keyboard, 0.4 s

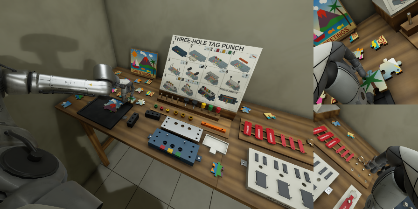R 576 334 94, 0 100 0, 34 0 94, 104, tips 9 -10 133, 25 112 135, 7 113 135, -11 113 131. L -156 504 614, 6 100 -2, -40 1 -92, 21, tips 15 -24 122, 17 -74 124, 7 -49 68, -11 -46 61. Base. Head 28 42. Camera 1384, 0 67 74, 100 0 0

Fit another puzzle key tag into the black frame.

L> a43 f8 s54 l1 x15
